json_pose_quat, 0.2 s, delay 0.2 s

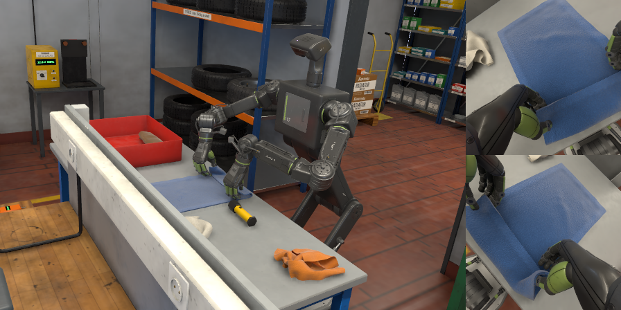R 435 -123 881, -49 2 -87, 84 29 -46, 20, tips 15 29 125, 21 64 125, 4 64 125, -12 63 122, -28 65 109. L 434 85 879, -49 -17 -86, -87 1 49, 19, tips 15 -29 125, 21 -63 125, 4 -64 125, -13 -63 122, -28 -66 109. Base. Camera 1400 1464 1670, -52 -77 -36, -84 53 8
{"right": {"position": [0.435, -0.123, 0.881], "rotation": [0.206, -0.579, -0.775, 0.144], "gripper": 0.020, "thumb": [0.015, 0.029, 0.125], "index": [0.021, 0.064, 0.125], "middle": [0.004, 0.064, 0.125], "ring": [-0.012, 0.063, 0.122], "little": [-0.028, 0.065, 0.109]}, "left": {"position": [0.434, 0.085, 0.879], "rotation": [0.239, 0.692, -0.670, -0.121], "gripper": 0.019, "thumb": [0.015, -0.029, 0.125], "index": [0.021, -0.063, 0.125], "middle": [0.004, -0.064, 0.125], "ring": [-0.013, -0.063, 0.122], "little": [-0.028, -0.066, 0.109]}, "base": [0.000, 0.000, 0.000]}

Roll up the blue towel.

{"right": {"position": [0.441, -0.121, 0.882], "rotation": [0.183, -0.588, -0.781, 0.107], "gripper": 0.030, "thumb": [0.015, 0.024, 0.125], "index": [0.021, 0.069, 0.125], "middle": [0.004, 0.070, 0.125], "ring": [-0.012, 0.070, 0.122], "little": [-0.028, 0.072, 0.109]}, "left": {"position": [0.441, 0.084, 0.880], "rotation": [0.217, 0.696, -0.677, -0.096], "gripper": 0.030, "thumb": [0.015, -0.025, 0.125], "index": [0.021, -0.069, 0.125], "middle": [0.004, -0.070, 0.125], "ring": [-0.013, -0.070, 0.122], "little": [-0.028, -0.072, 0.109]}}
